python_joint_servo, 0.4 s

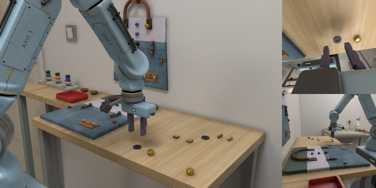R joints 39 22 26 124 -27 43 -11, 439 -121 55, 0 0 -100, -2 -100 0, 37. Torso joints 461. Camera -172 -667 393, 74 62 -27, 64 -77 -1
arm.servo_j([0.678, 0.391, 0.452, 2.165, -0.476, 0.742, -0.200])
arm.gripper.move(0.037)
torso.move(0.461)

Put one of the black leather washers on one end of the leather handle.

arm.servo_j([0.664, 0.454, 0.404, 2.211, -0.503, 0.619, -0.151])
